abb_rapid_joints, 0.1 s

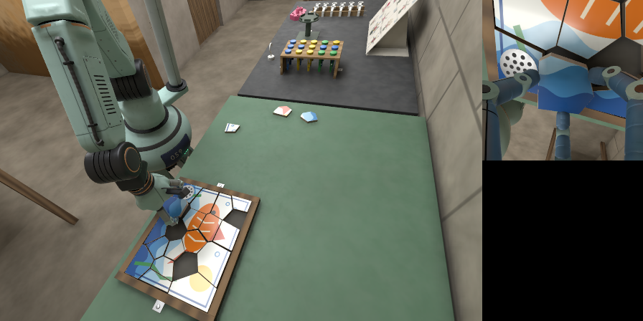R joints 37 19 121 16 41 43, 285 -210 48, -6 15 -99, -6 -99 -15, 61, tips 0 -37 147, 35 20 146, -33 20 146. Torso joints 231. Base. Camera 696 -305 596, -46 46 -76, 80 58 -14
MoveAbsJ [37.4,19.2,121.5,16.0,41.0,42.9], vmax, fine, tool0;
g_MoveTo 61.2;
Set_thumb [0.0,-37.0,146.6];
Set_index [35.2,19.7,146.5];
Set_middle [-33.0,19.8,146.3];
Set_torso [231.1];
Set_base [0.0,0.0,0.0];

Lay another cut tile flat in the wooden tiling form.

MoveAbsJ [37.5,19.4,121.2,15.7,41.1,44.1], vmax, fine, tool0;
g_MoveTo 46.6;
Set_thumb [0.0,-28.3,144.3];
Set_index [23.7,11.1,144.2];
Set_middle [-22.5,14.5,144.2];
Set_base [0.1,0.0,0.0];
